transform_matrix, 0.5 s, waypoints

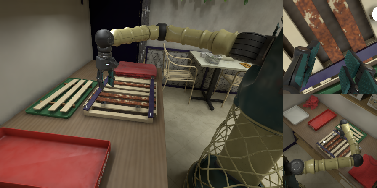R 589 -686 96, 0 0 -100, 100 -8 0, 46. Base. Camera 971 -38 457, -62 -61 -49, -73 68 8
matrix: 0.083 0.997 0.004 0.589 0.997 -0.083 -0.003 -0.686 -0.003 0.005 -1.000 0.096; gripper: 0.046
base: 0.000 0.000 0.000

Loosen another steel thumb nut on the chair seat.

matrix: 0.636 0.772 -0.001 0.471 0.772 -0.636 -0.005 -0.835 -0.004 0.002 -1.000 0.092
base: 0.000 0.000 -0.001
